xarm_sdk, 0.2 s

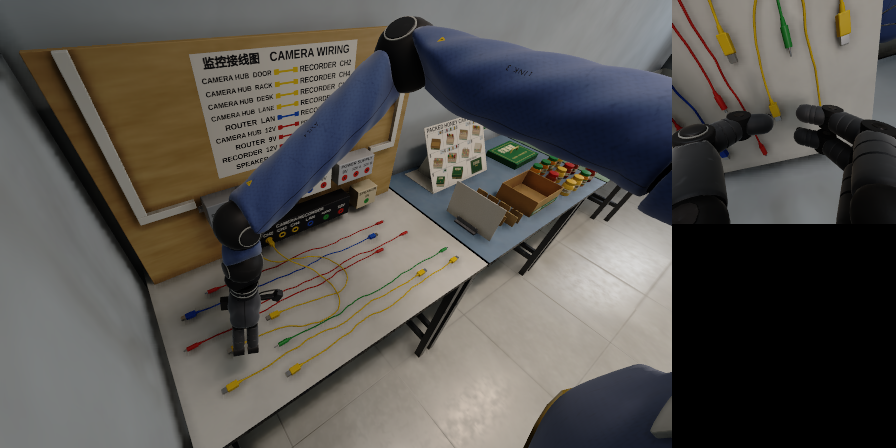R 684 69 94, 4 12 -99, -88 48 2, 24, tips 0 -24 159, 15 23 160, -15 23 160. Base. Camera 288 185 822, 51 -53 -68, -68 -73 6
arm.set_servo_cartesian([683.8, 69.0, 94.5, 178.8, 7.0, -118.8])
arm.set_gripper_position(134)
arm.move_thumb(0.0, -23.8, 158.8)
arm.move_index(15.2, 22.6, 159.8)
arm.move_middle(-15.2, 22.9, 159.9)
base.move(0.0, 0.0, 0.0)

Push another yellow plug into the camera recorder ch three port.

arm.set_servo_cartesian([643.8, 111.1, 85.8, 179.5, 7.1, -106.6])
arm.set_gripper_position(135)
arm.move_thumb(0.0, -23.8, 158.1)
arm.move_index(15.2, 22.4, 159.8)
arm.move_middle(-15.2, 22.8, 159.9)
